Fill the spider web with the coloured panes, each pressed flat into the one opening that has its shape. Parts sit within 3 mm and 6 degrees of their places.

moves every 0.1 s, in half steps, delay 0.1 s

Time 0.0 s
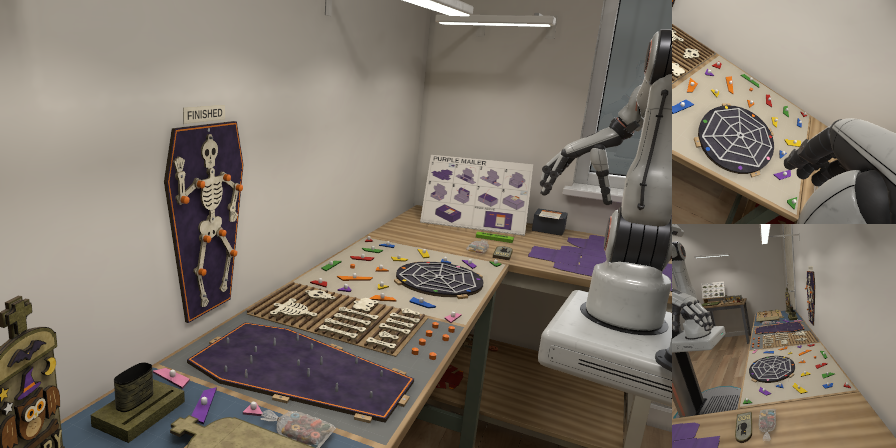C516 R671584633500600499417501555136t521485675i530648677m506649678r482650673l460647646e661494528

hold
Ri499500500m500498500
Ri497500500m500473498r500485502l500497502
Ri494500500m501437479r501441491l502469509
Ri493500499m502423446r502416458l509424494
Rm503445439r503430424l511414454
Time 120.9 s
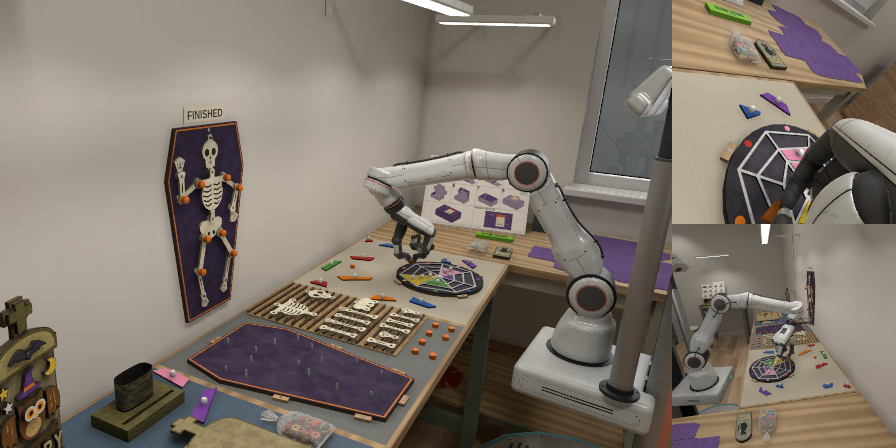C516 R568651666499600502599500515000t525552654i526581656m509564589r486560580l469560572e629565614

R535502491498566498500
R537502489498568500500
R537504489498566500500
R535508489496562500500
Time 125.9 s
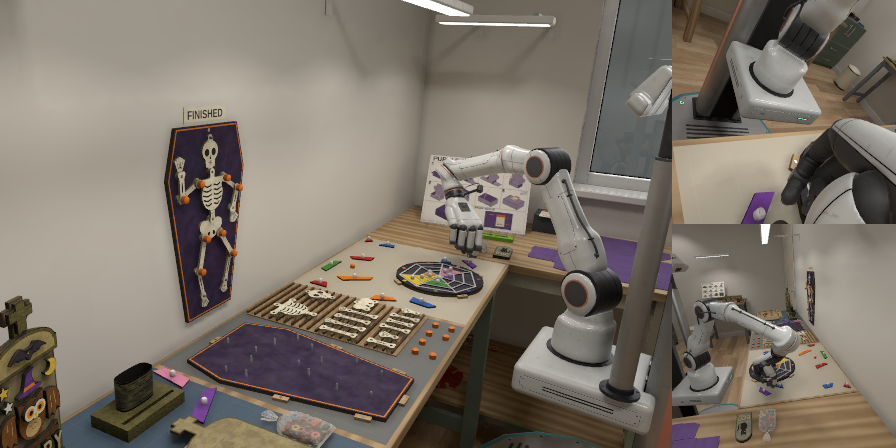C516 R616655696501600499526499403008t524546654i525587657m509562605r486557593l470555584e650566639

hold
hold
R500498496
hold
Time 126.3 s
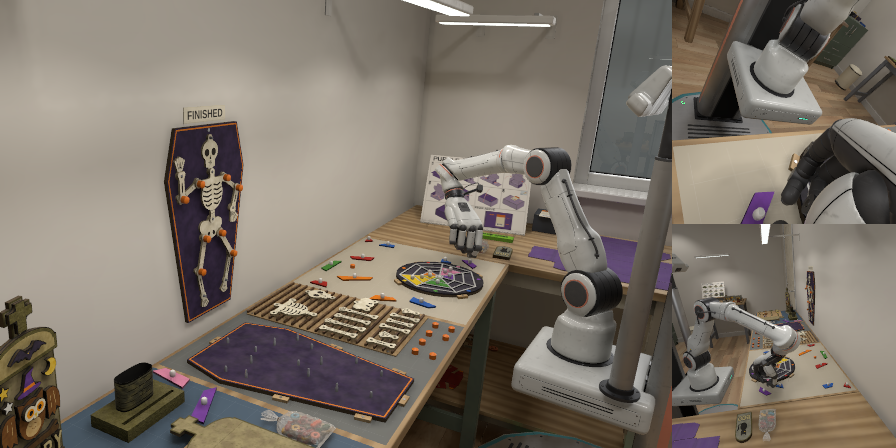C516 R616655696501600499526499403008t524546654i525587657m509562605r486557593l470555584e650566639

hold
hold
R508506501
R514514503
R520520502
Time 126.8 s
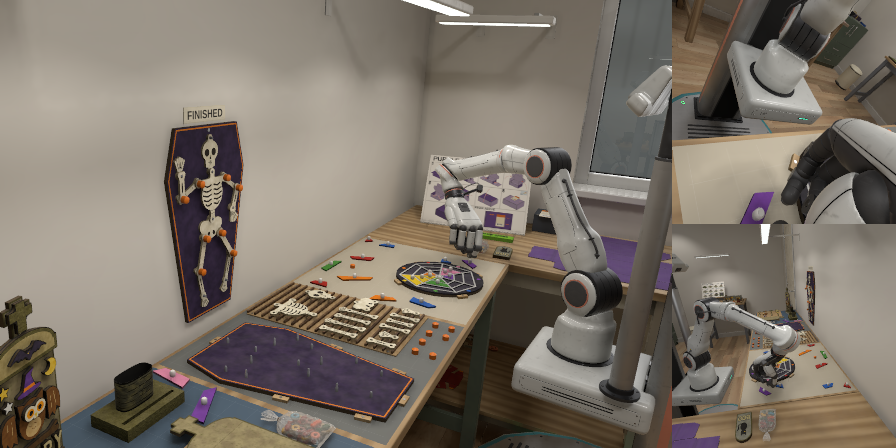C516 R616655696501600500526499403008t524546654i525587657m509562605r486557593l470555584e650566639

R522522504t500502500i500498500
R516520503i500498499m500500499
R508518499i500498500m500500501
R502512498502500498500m500500501
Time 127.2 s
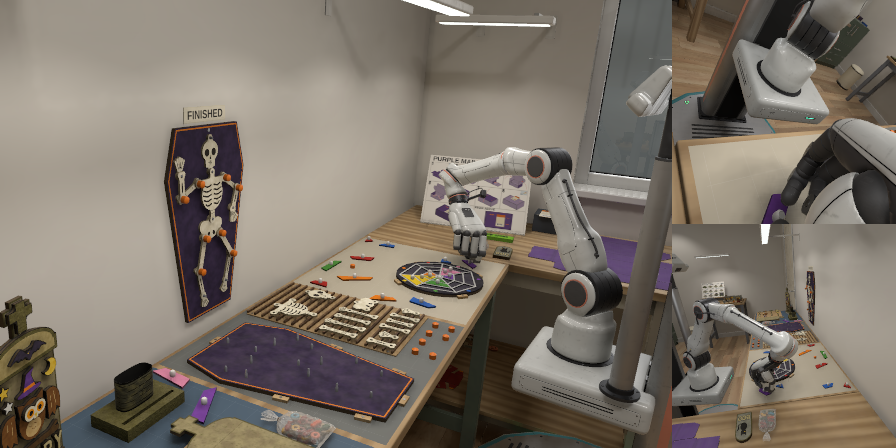C516 R620660697501600499526499403006t525547654i525586657m509562605r486557593l470555584e651566640

R500506500t500502499i500497499m500500498r500500498l500501498
R500502500t500499500i500499500m500500501r500500501l500500501
Rt500501499i500498499m500500499r500500499l501500500
Rt500503499i500496499m500500496r500500496l501501497
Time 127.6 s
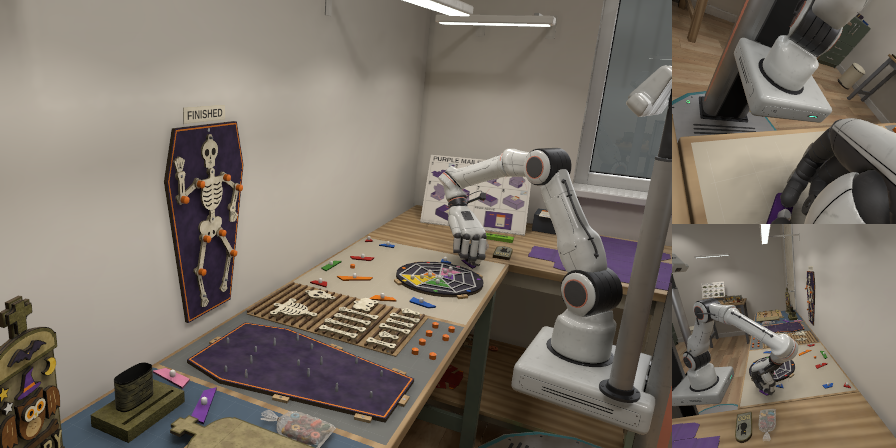C516 R620662697502600500526499403004t524548654i526585656m509561604r486557593l470555584e651566640

Ri500497499m500500495r500500496l501501496
Ri500497499m500500495r500500496l501501496
Rt500503500i500498500m500500496r500500496l501501497
Rt500502500m500500496r500501496l500501497
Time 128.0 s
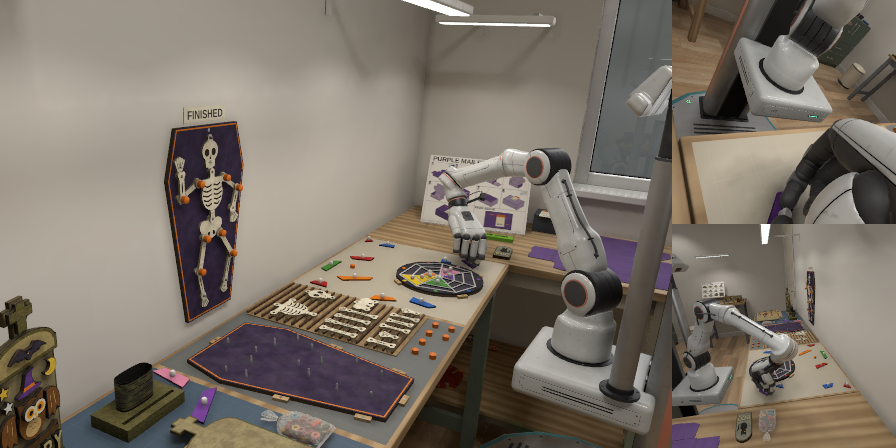C516 R620662697502600500526499403000t525551653i526581655m509561599r486557589l470556580e651566640

Rt500501501i500500501m500500496r500501496l500500497
Rt500501500i500499500m500501497l500501497
Rm500501499r499502498l500500499
R502494498t500502500i500498500
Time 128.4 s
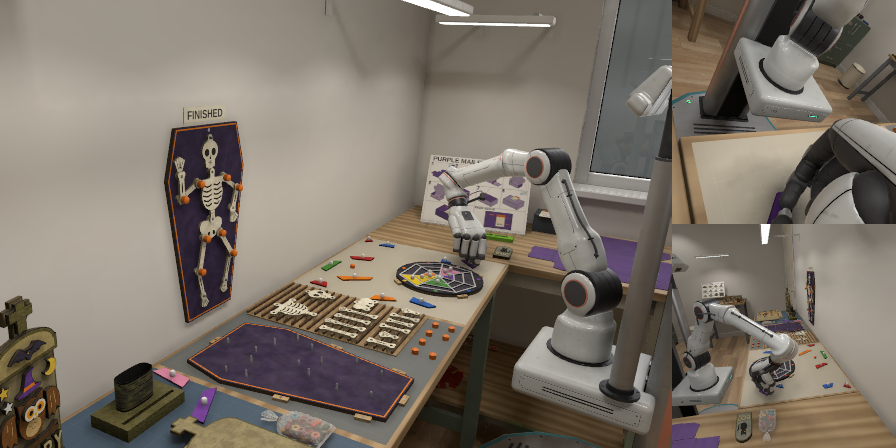C516 R620662697502600500526499403000t524551654i526581656m509562594r486558584l470558576e651566640

R502486498r499501500
R500474498i500498499
R500460496500496500500t501503499i501497499
R497456490500484500500
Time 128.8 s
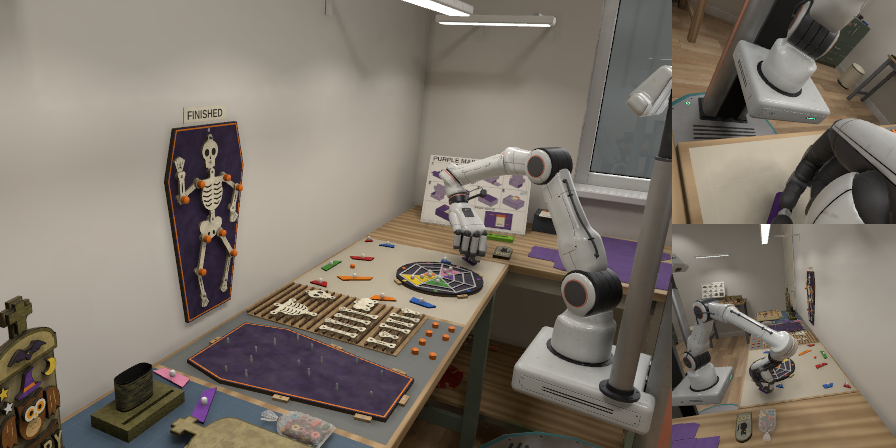C516 R620658697502600500527500404000t524551654i526581656m509562594r486559584l469557576e651566639

R494462482500468500500m500500499r500501499
R490472475500450500500t500504499i500497499m500501499l501501499
R485486467500438498500t500504498i500496498m500501498r500501498l500501498
R485496463500432498500m500501497r500501497l500501498
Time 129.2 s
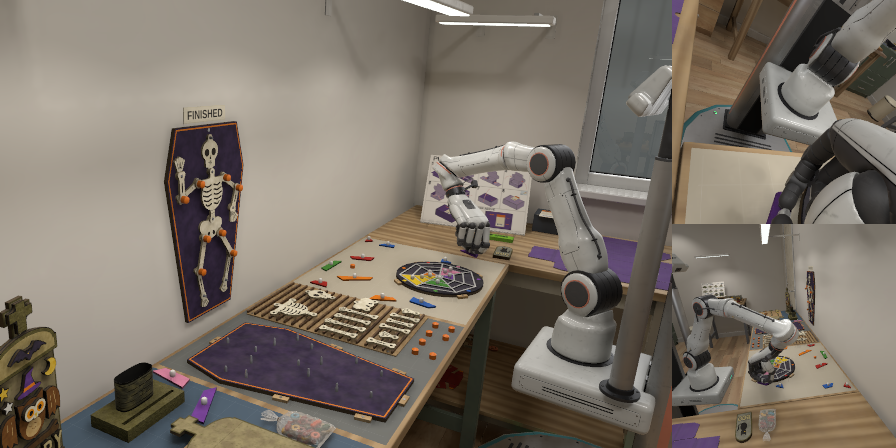C516 R618651693500600501553500415000t525552654i526581657m509563593r486560583l469558576e650563634

R485500463500428498500t501504498m500501497r500501497l500501498
R485500463500428498500l500501498
R485498461500428498500i501496498m500500498
R485498461500428498500
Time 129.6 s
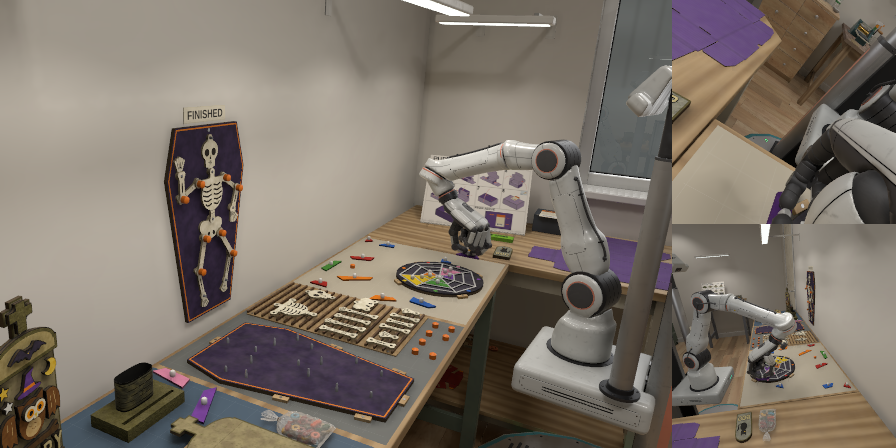C516 R615651685501600501589500454000t525552654i526580656m509564590r486560580l469559573e649559623

R485498463500430498500
R485498463500428500500
R487498463500430500500
R487498463500430500500
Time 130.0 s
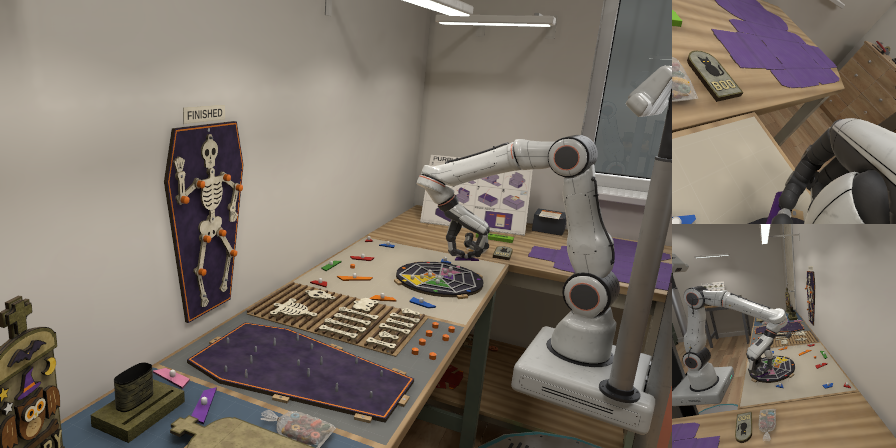C516 R611651677501600501600499508000t525552654i526580656m509564589r486560580l468559573e654554611

R485498465500430500500
R485498463500430500500
R487498463500430500500
R487498465500430500500
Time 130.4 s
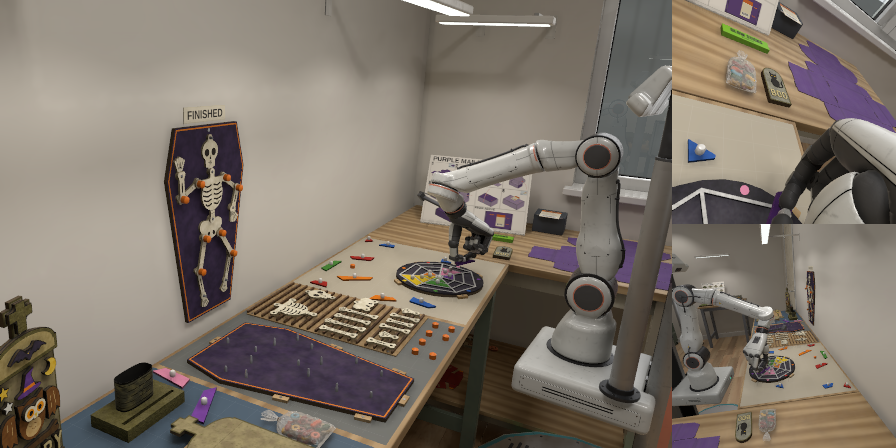C516 R608651669501600501581499558000t525552654i526580656m509564589r486560580l468559573e666551600

R485500465500430502500
R485504465498432502500
R487510467498436502500
R490512473500448502500
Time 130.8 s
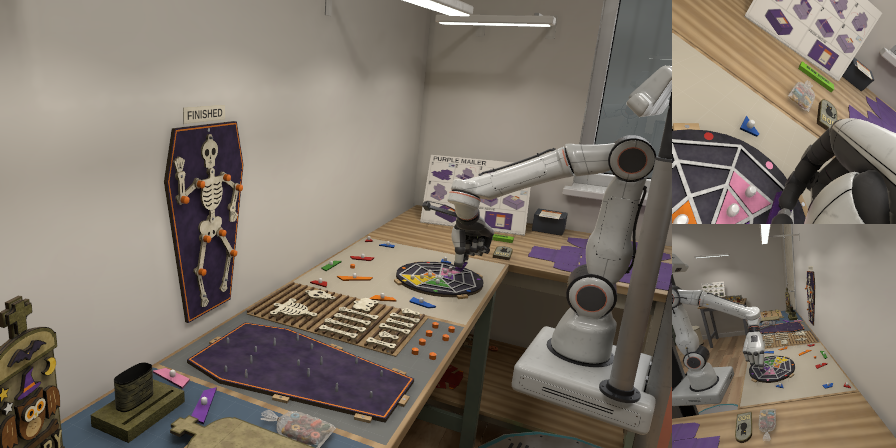C516 R605652661501600500541499591000t525552654i526580656m509564589r486560580l468559573e682550592

R494508482500466502500
R497504490500482502500
hold
R500500500
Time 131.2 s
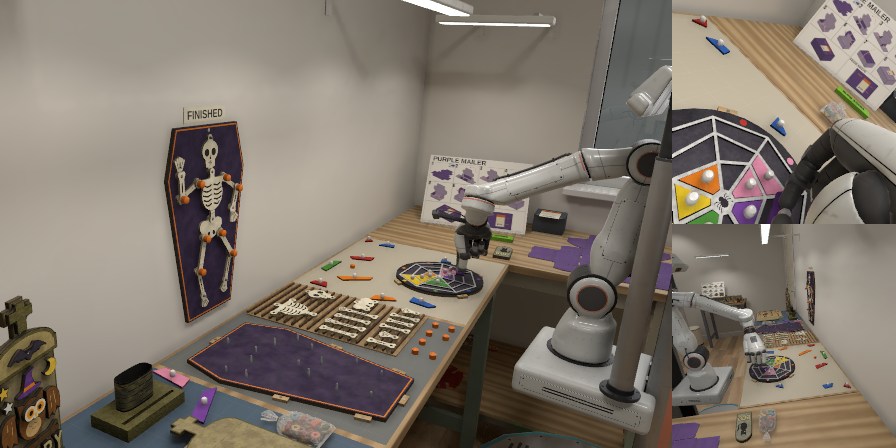C516 R603654658501600501518499598000t525552654i526580656m509564589r486560580l468559573e691552588

hold
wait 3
R502500504
hold
hold
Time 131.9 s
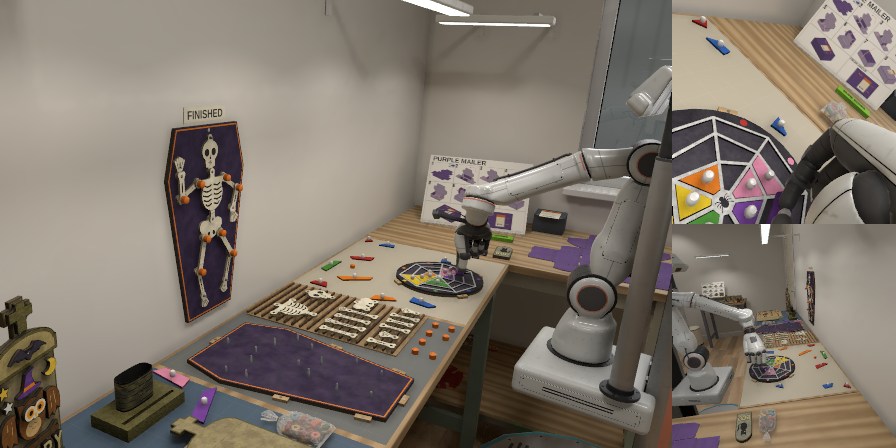C516 R603654658500600501519499598000t525552654i526580656m509564589r486560580l468559573e691552588

hold
R500508500498498500500
R500516498
R500520500
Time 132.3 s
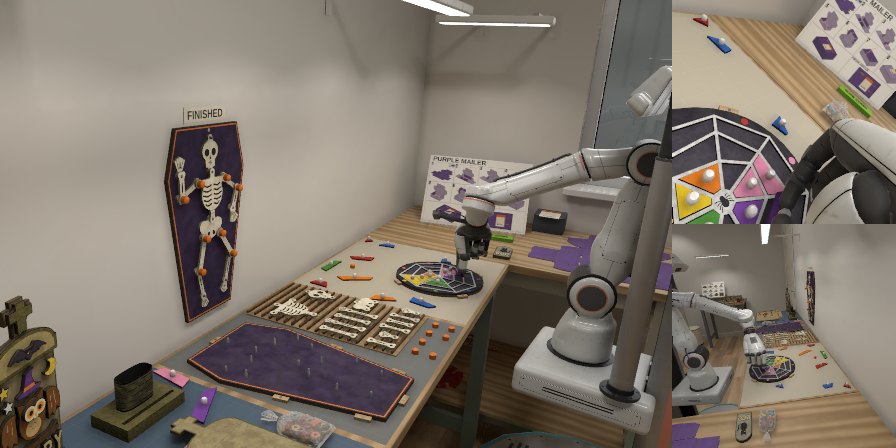C516 R603655658500600500518500598000t525552654i526580656m509564589r486560580l468559573e691552588

R500520500
R502516500
R500510500
R500512500
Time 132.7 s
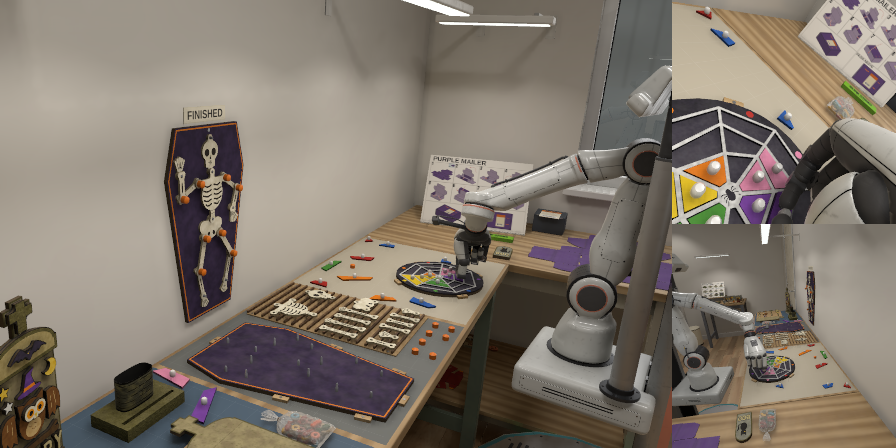C516 R603659658500600500518500598000t525552654i526580656m509564589r486560580l468559573e689552589

R502514500
R502510500
hold
hold
R500502500t500502500i500498500
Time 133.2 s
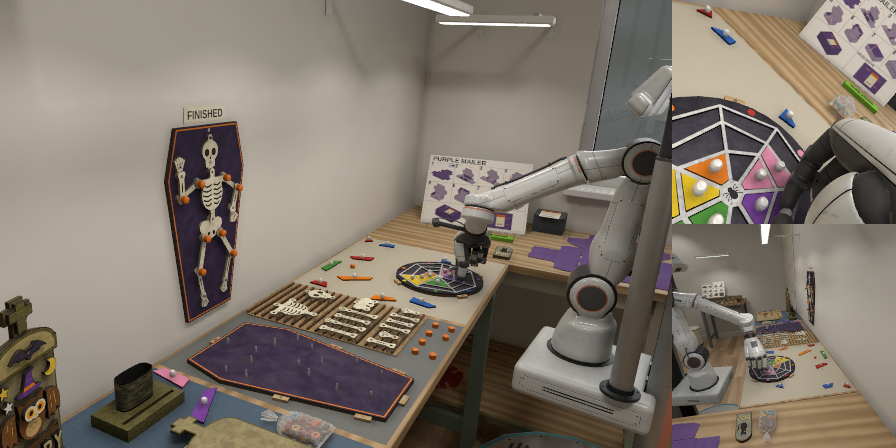C516 R603660658500600500518500598000t525552653i526580655m509564589r486560580l468559573e689551589

R500500500t500500501i500499500
R502500500t500499500i500501500
R502500500t500498500i500502500
Rt500497499i500502499
Rt500497500i500503500
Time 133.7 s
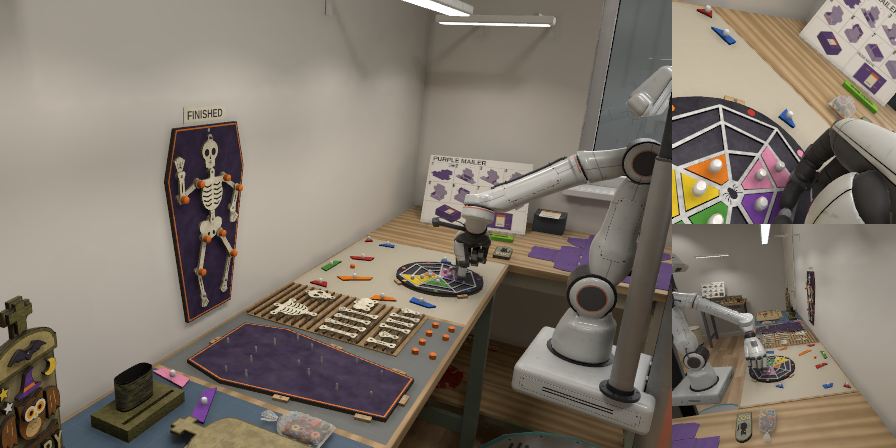C516 R603660658500600500518500598001t525550654i526582656m509564589r486560580l468559573e689551589

Rt500497500i499503500
Ri499503500m500500502r500499501l500499501
R500498500t500499500
R500490500i500502500
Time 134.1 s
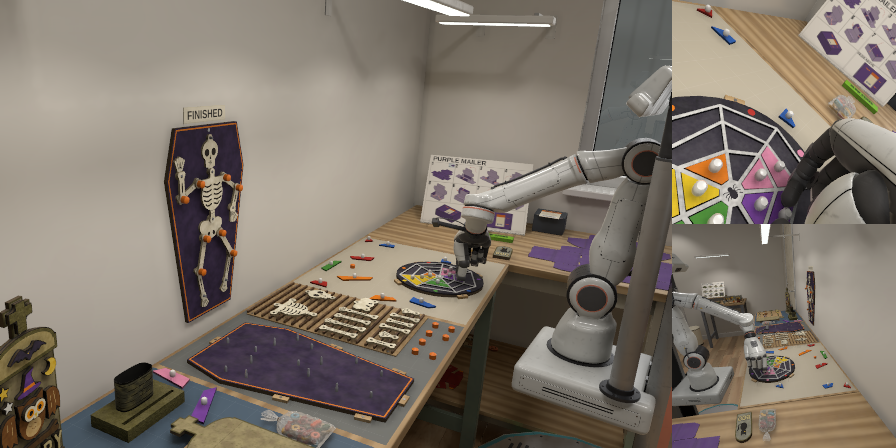C516 R603660658500600500518500598006t525547654i525585655m509564590r486560581l468559573e689551589

R500478502m500499504r500499503l501500502
R498464504t500499501i500501501m500499508l501500504
R493452511500498500500m500498510r500498508l501500505
R481450532500496500500m500500508l501498507
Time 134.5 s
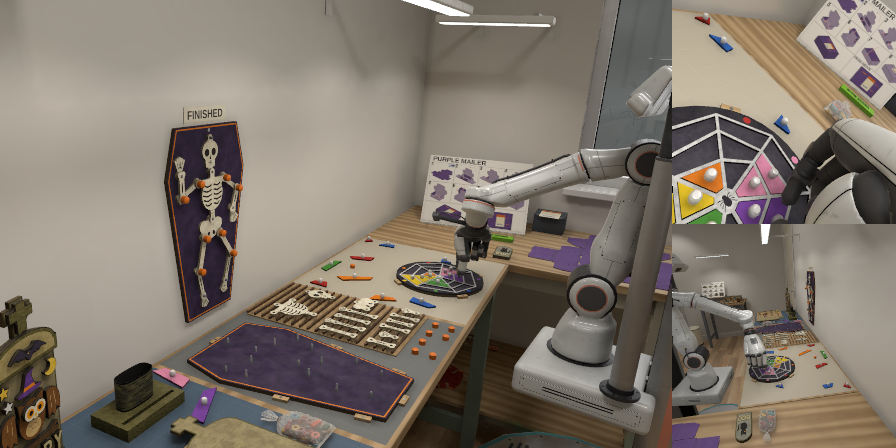C516 R603655659500600500518500598007t524546654i525587656m509562597r486559584l469558576e690552588

R465456557500496500500m500499505r500499504
R449476581500496500500m500500503r500500503l500499503
R437488600500494500500m500500503r500500503l500500502
R431498608500492500500
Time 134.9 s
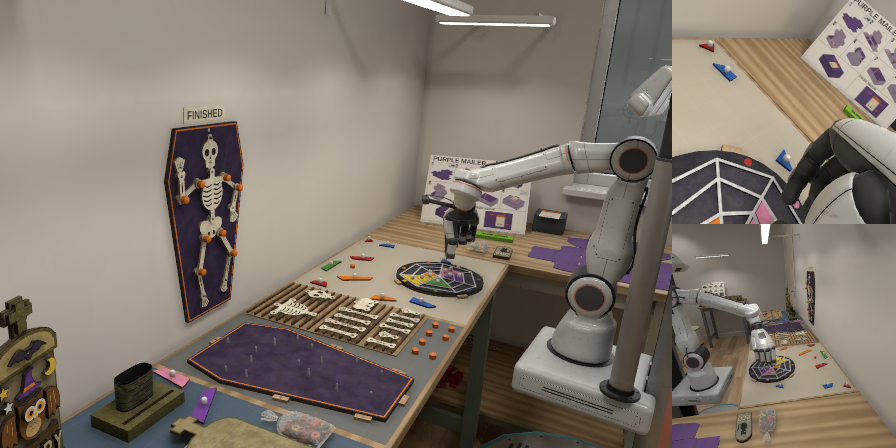C516 R594647672500600499515501599007t524546655i525587656m509561603r486557590l469557582e683551590

R431500608502492502500r500500503l501499501
R431500608504494502500l501499501
R431498608504494502500l501499501
R431500608504492504500
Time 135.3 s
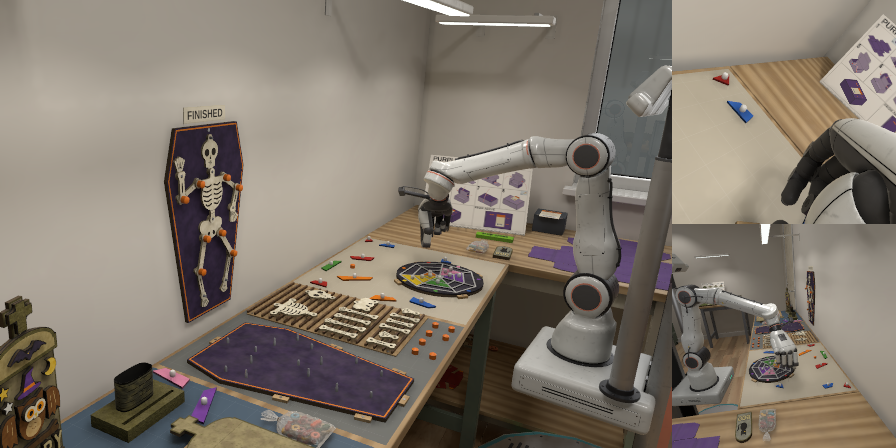C516 R578647695501600498509502600007t524546655i525587656m509562605r486557594l470556584e662551603

R431500608502492504500
R431500608504494504500
R433500606504494504500
R431506608504492502500
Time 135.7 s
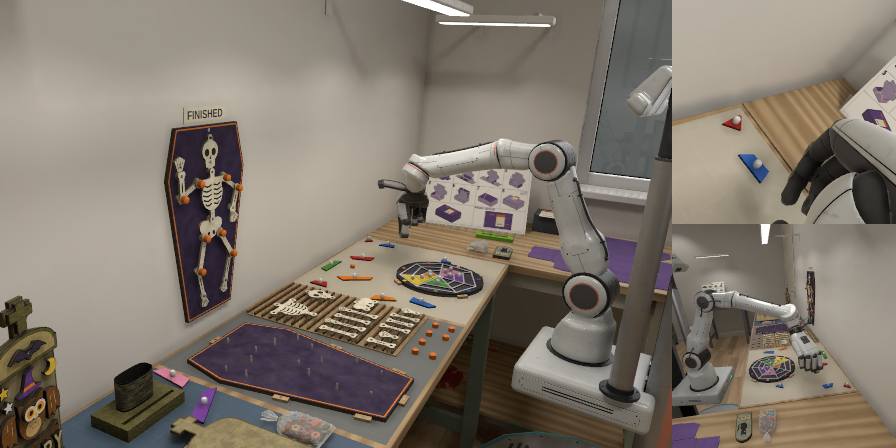C516 R563647719501600498504502600007t524546655i525587656m509562605r486557594l470555584e645559619

R431514608504492502500
R435528600504494504500
R444534589504494504500
R458530566
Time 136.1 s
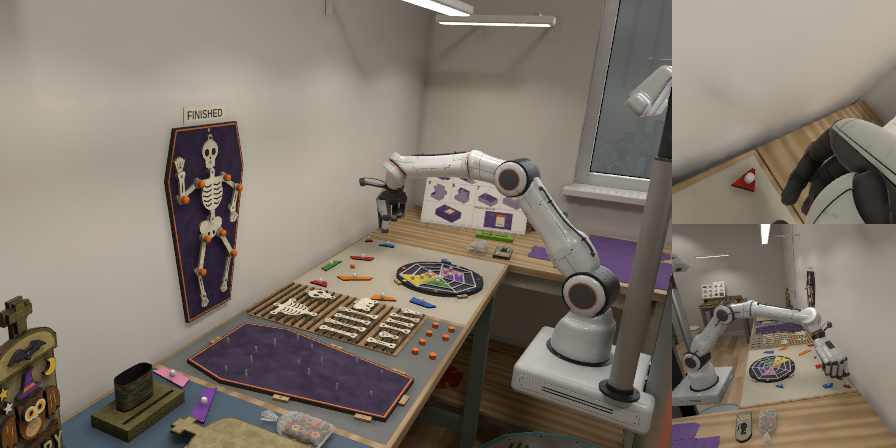C516 R548652741502600498499502600007t524546655i525587656m509562605r486557594l470555584e630574636

R473518540502498504500
R487504517
R496500504
hold
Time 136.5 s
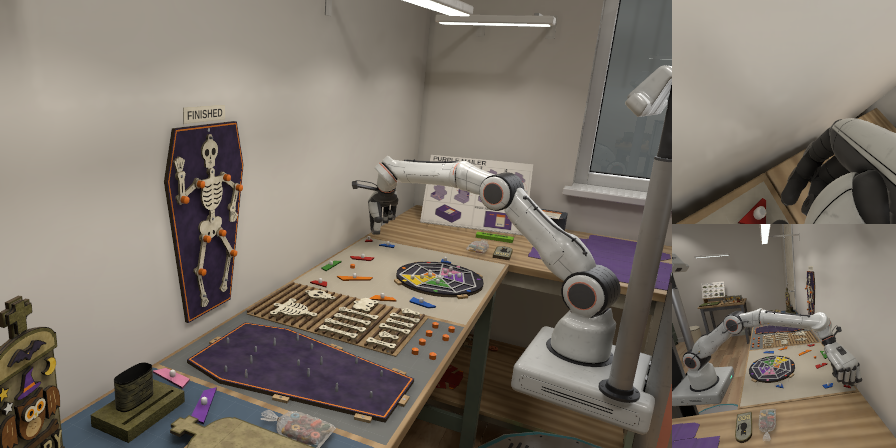C516 R543656749501600498497502600007t524546655i525587656m509562605r486557594l470555584e623587645

hold
hold
hold
R500496498
hold
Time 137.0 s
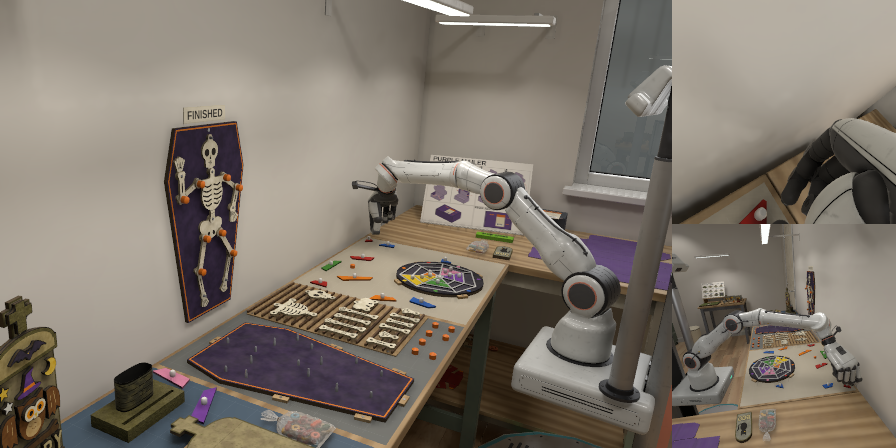C516 R543656749500600499497501600007t524546655i525587656m509562605r486557594l470555584e623586644

hold
hold
R498506498
R492514499502500500500
R484520499
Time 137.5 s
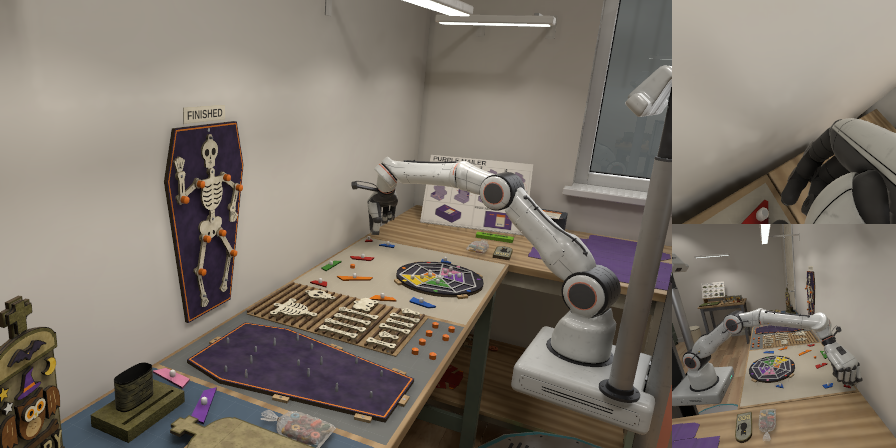C516 R542656749500600499497501600007t524546655i525587656m509562605r486557594l470555584e623586644

R484520499t500502500i500498500
R488520499t500502499m500500499r500500499l500500499
R496518498t500502500m500500501r499500500l500500501
R500514498t500501500m499500500l501500500
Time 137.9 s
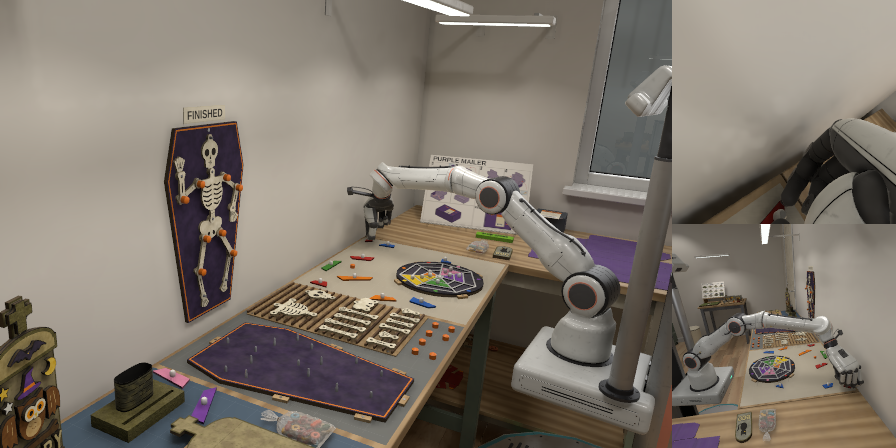C516 R539661749501600500497500600005t525548654i525586656m509562605r486557593l470555584e620590645

R502506500t500503499i500497499m500500497r500501497l500500498
Rt500499500i499500500m500500501r500501500l501500500
Rt500502499i500498499m500500499r500500499l500500499
R500500498t500503499i500497499m500500496r500500496l501501496
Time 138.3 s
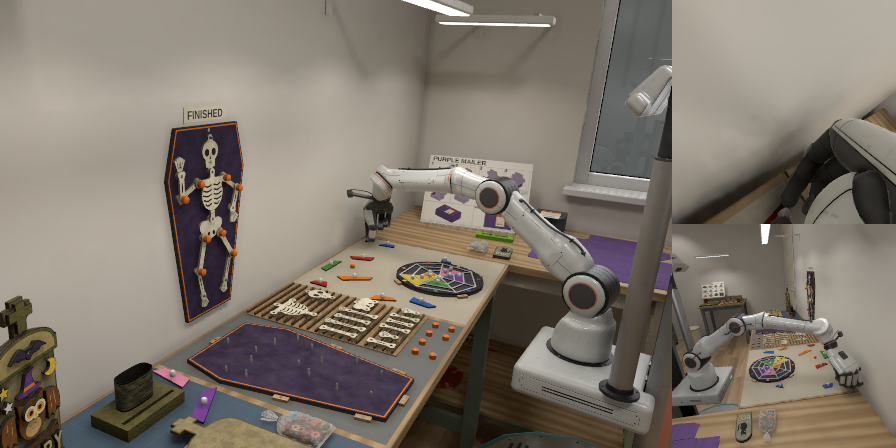C516 R539663749500600500497500600003t525549654i525584656m509561604r486557593l470555584e620590645

Rm500500495r500500496l501501496
Rm500500495r500500496l501501496
Rt500502500i500498500m500500496r500501496l501501497
Rm500500496l500501497
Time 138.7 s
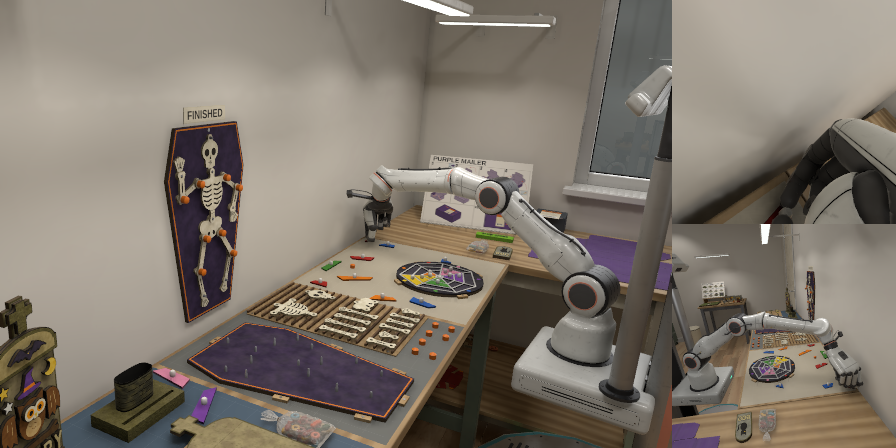C516 R539663749500600500497500600000t524551653i526582655m509562598r486557588l470557579e620590645

Rt500503500m500500496r500501496l500501497
Ri500498500m500500496r500501496l500501497
Rt501503499m500500496r500501496l500501497
Rt501503499i501497500m500501496r499501497l500501497
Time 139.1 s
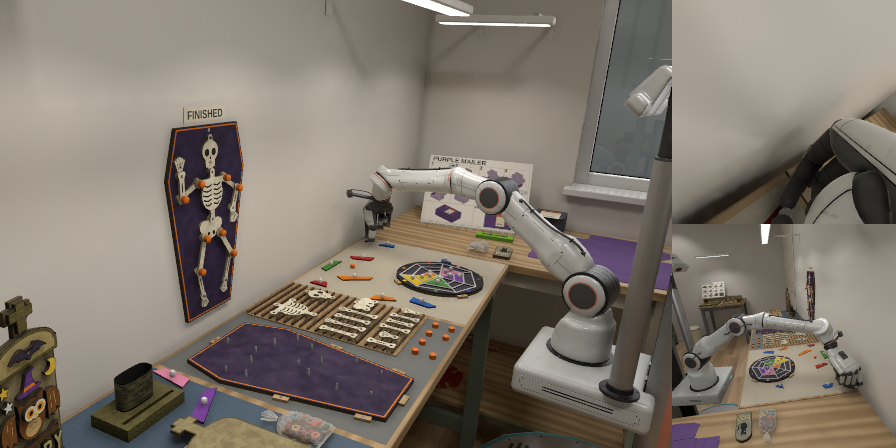C516 R539663749500600500497500600000t524552654i526581655m509562593r486558583l469558575e620590645

R502498500r499501497
R502488498t500504499i500497499m500502498r499502498
R504474498i500497499
R506454495500502502500
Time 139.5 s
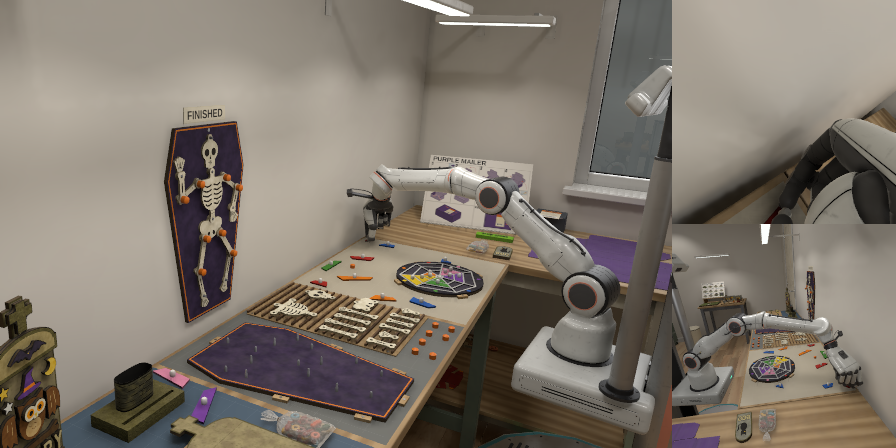C516 R539662749500600500497500600000t524552654i526581656m509563589r485560580l469559573e620590645

R511440493500508500500
R526434482500524500500
R542438470500542500500
R557452461500556500500
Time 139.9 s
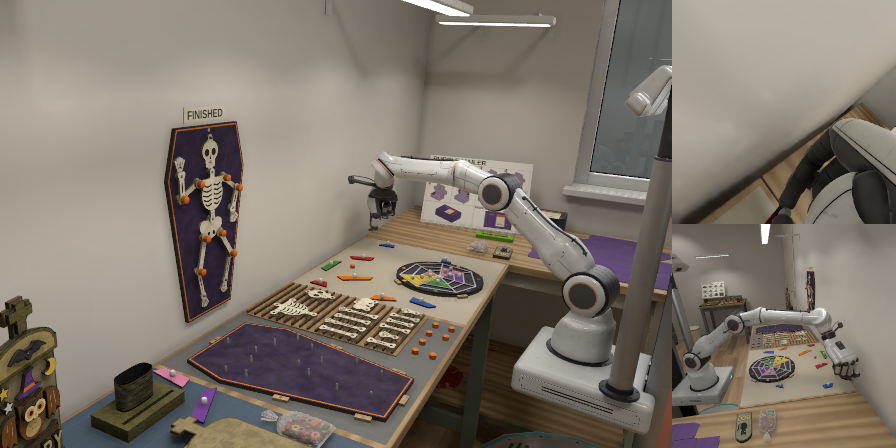C516 R542649746499600500510500600000t524552654i526581656m509564589r485560580l469559573e621587643

R566472454500564498500
R572486452498568496500
R572494450498568496500
R572500450498570496500
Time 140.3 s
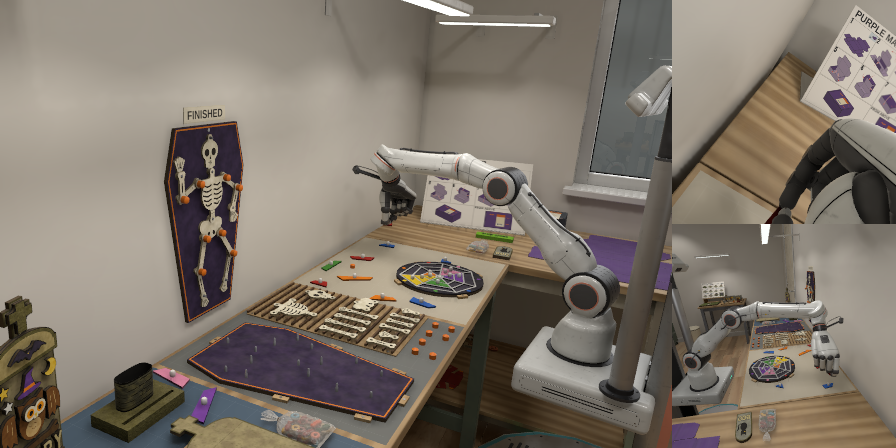C516 R556643737498600501554500584000t524552654i526581656m509564589r485560580l469559573e623582639

R572502450498570496500
R572502450496570496500
R570502452496568496500
R568502452496568496500
